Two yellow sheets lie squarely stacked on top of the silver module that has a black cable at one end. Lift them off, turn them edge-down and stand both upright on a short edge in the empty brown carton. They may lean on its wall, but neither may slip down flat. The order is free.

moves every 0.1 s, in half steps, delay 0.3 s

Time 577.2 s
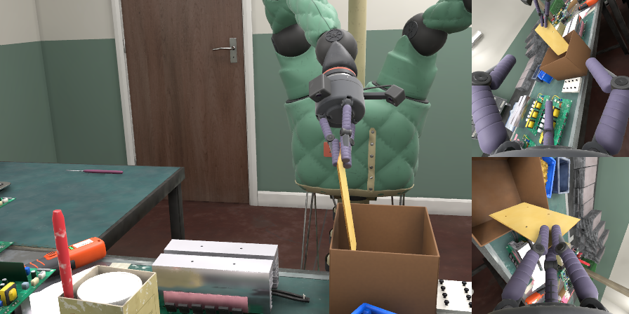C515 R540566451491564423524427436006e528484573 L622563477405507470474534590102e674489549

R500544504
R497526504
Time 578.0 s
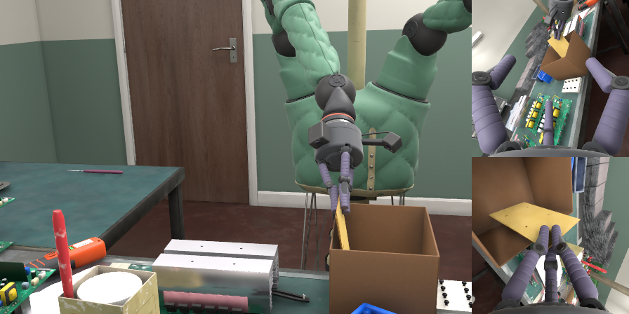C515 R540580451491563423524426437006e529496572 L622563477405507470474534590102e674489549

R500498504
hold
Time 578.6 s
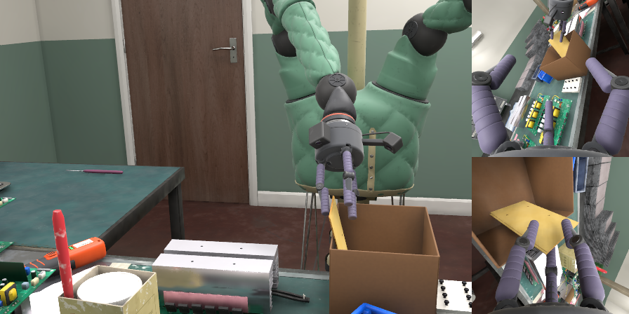C515 R540580451491564424524427436039e529495571 L622563477405507470474534590102e674489549

R504452549
R506436562500500500538
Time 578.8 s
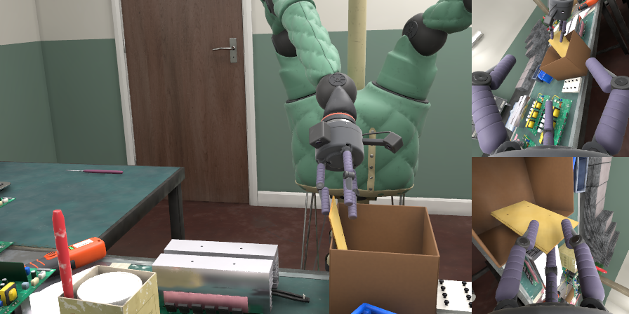C515 R540580452491564424524427436039e529494571 L622563477405507470474534590102e674489549

R507424565
R506420562500500500540
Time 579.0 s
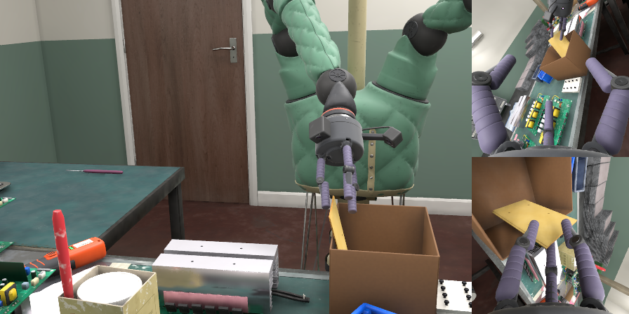C515 R540578454491564424524427436039e529493573 L622563477405507470474534590102e674489549

R505426551500500500540
R501438539500500500537
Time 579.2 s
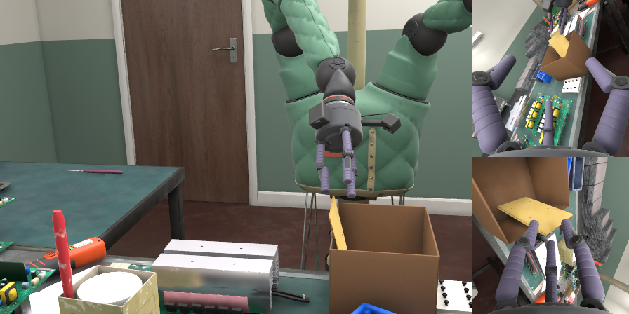C515 R541570461491564423524427436048e528484580 L622563477405507470474534590102e675489549

R502460523
hold
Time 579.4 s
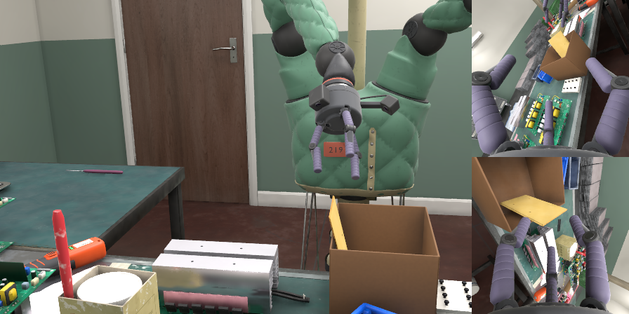C515 R542565465491563423524427437074e528481583 L622563477405507470474534590102e675489549

hold
hold
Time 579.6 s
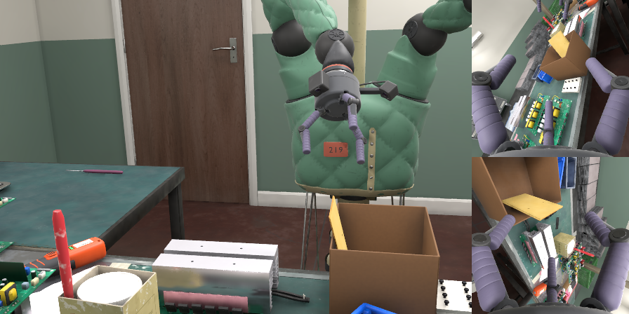C515 R542559468491563423525426437101e527475588 L622563477405507470474534590102e674489549

hold
R497496504
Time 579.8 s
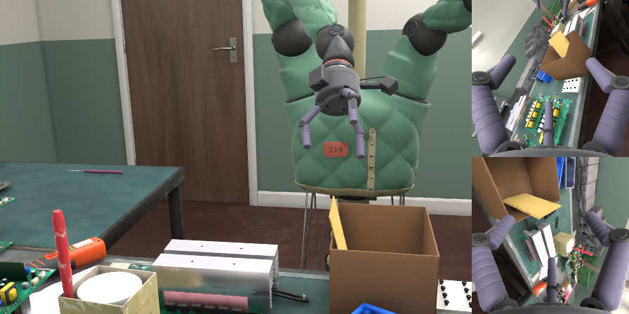C515 R542559469491563423524427437101e527474588 L622563477405507470474534590102e674489549

hold
hold
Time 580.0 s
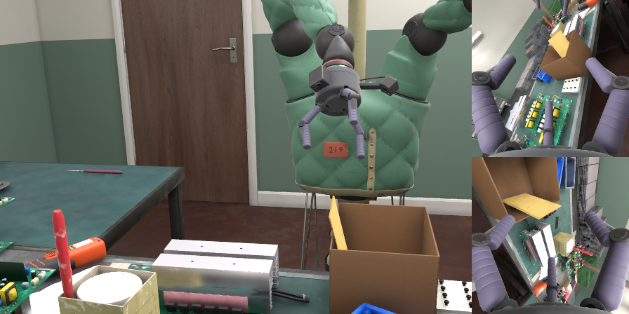C515 R542559469491563423524427436102e527474588 L622563477405507470474534590102e674489549

hold
hold
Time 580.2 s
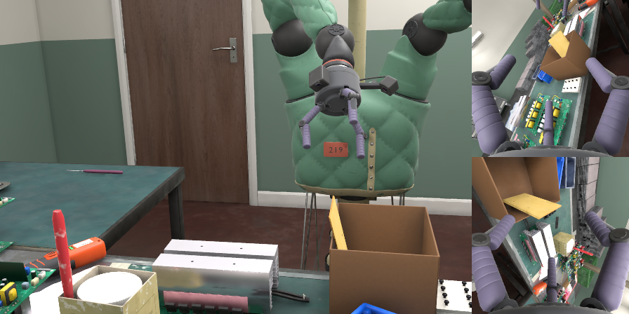C515 R542559469491563423524427436102e527474588 L622563477405507470474534590102e674489549

hold
hold
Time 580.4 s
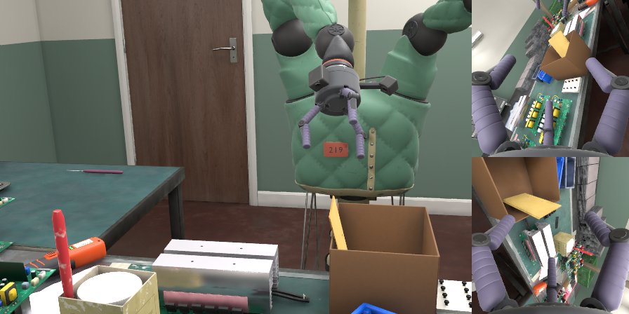C515 R542559469491563423524427436102e526474588 L622563477405507470474534590102e674489549

hold
hold
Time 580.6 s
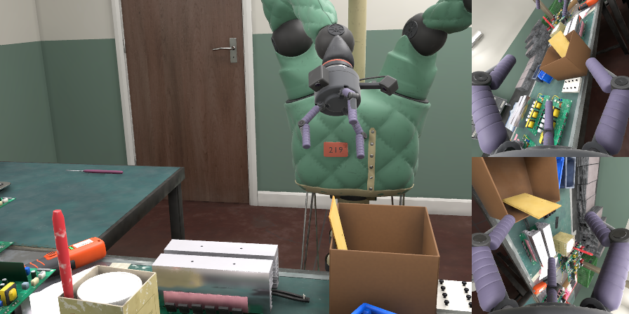C515 R542559469491563423524427436102e526474588 L622563477405507470474534590102e674489549

done
